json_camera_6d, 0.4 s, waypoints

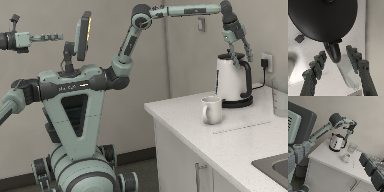R -322 -220 1678, 87 -14 47, 48 9 -87, 116. L 419 -145 1895, 37 84 39, 84 -49 25, 53. Camera 642, -8 -95 -28
{"right": {"position": [-0.322, -0.220, 1.678], "rotation": [-0.080, -0.986, -0.149, 0.480, 0.092, -0.873], "gripper": 0.116}, "left": {"position": [0.419, -0.145, 1.895], "rotation": [-0.402, -0.233, 0.885, 0.835, -0.489, 0.251], "gripper": 0.053}}

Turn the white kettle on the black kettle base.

{"right": {"position": [-0.322, -0.220, 1.678], "rotation": [-0.081, -0.986, -0.149, 0.480, 0.093, -0.873], "gripper": 0.116}, "left": {"position": [0.420, -0.142, 1.896], "rotation": [-0.403, -0.232, 0.885, 0.835, -0.489, 0.251], "gripper": 0.013}}
